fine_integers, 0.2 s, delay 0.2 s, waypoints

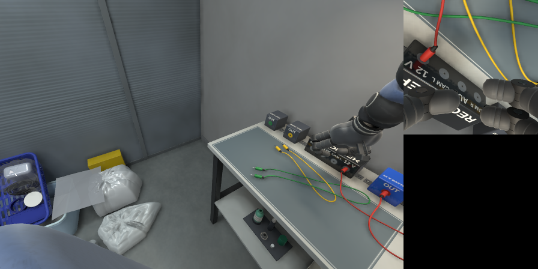R 750 27 111, 42 16 -89, -45 89 -5, 21, tips 0 -23 159, 15 21 160, -15 21 160. Base. Camera 118 56 523, 58 55 -61, 69 -73 0
74962,2730,11121,-6295,26056,805,2121,0,-2260,15860,1517,2109,15989,-1517,2115,15970,0,0,0

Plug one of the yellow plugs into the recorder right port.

76016,10887,10305,-11860,26936,-527,2101,0,-2313,15797,1517,2173,15991,-1517,2147,15986,28,-2,2
